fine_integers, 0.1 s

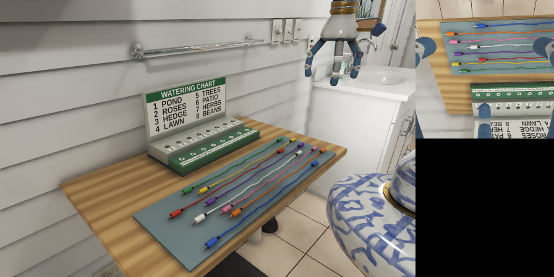R 353 -46 303, -1 -1 -100, 38 92 -1, 118, tips 0 -67 147, 58 33 147, -58 33 147. Base. Camera -53 631 446, 76 -50 -42, -56 -83 -1
35269,-4641,30288,-6086,-30777,122,11765,0,-6707,14654,5780,3328,14672,-5782,3327,14671,0,0,0

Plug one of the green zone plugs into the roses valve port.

35998,-1919,27069,-9269,-29971,-21,11244,0,-6907,14754,5280,3028,14772,-5282,3027,14771,-7,-13,0
